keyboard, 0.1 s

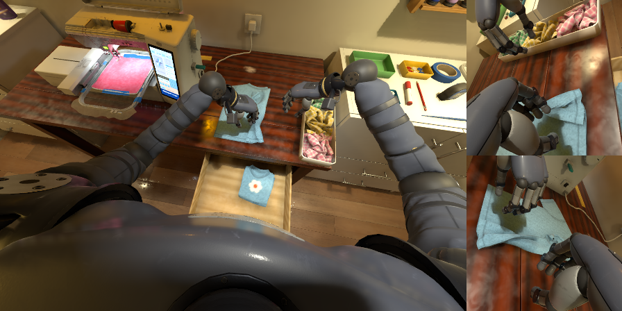R 221 474 400, 0 100 0, -79 0 61, 26, tips 15 26 124, 21 67 126, 4 67 125, -13 67 122, -28 69 109. L 46 507 372, -1 100 0, -94 -1 -35, 30, tips 15 -24 124, 21 -69 126, 4 -69 125, -12 -70 122, -28 -72 109. Base. Camera 802, 0 91 42, 100 0 0

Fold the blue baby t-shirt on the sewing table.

R> x1 L> d16 f7 s4 e3
